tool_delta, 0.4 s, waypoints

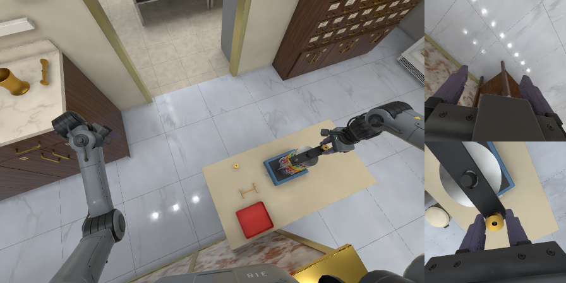R 522 703 242, -1 100 0, 1 0 100, 37. L -465 679 244, 0 100 0, 49 0 87, 94. Base. Camera 1011, 0 93 36, 100 0 0

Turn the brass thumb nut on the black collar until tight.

R500499500500500493463 L500500500 B500500500
